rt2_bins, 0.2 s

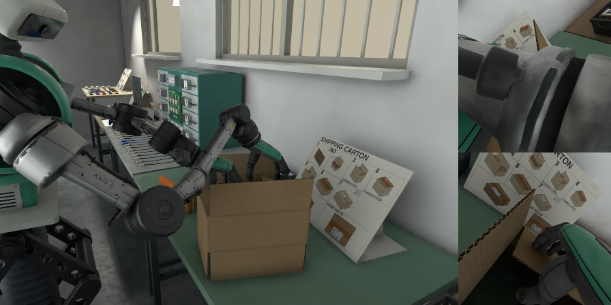R 589 -154 219, -3 0 -100, 98 -19 -3, 70, tips 15 4 124, 20 87 125, 4 91 126, -13 89 122, -27 92 108. L 443 -198 217, 22 -7 -97, -96 18 -22, 28, tips 15 -33 126, 21 -101 126, 4 -50 125, -13 -51 122, -28 -53 110. Base. Camera 104 -823 574, 46 83 -31, 88 -48 1

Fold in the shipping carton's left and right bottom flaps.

0 128 128 128 128 128 128 109 128 128 128 128 128 128 128 128 128 128 128 128 128 128 128 127 128 129 128 128 128 203 128 126 128 128 128 128 128 128 128 128 128 128 128 128 128 128 128 128
